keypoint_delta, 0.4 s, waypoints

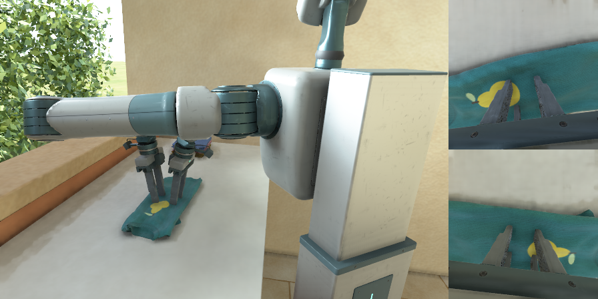R -154 513 973, -17 99 3, -22 -1 -97, 44. L -220 513 982, 17 99 -3, 23 -1 97, 44. Base. Camera 1339, 1 32 95, 100 -3 0

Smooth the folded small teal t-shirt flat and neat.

R498507500 L501507500 B500500500
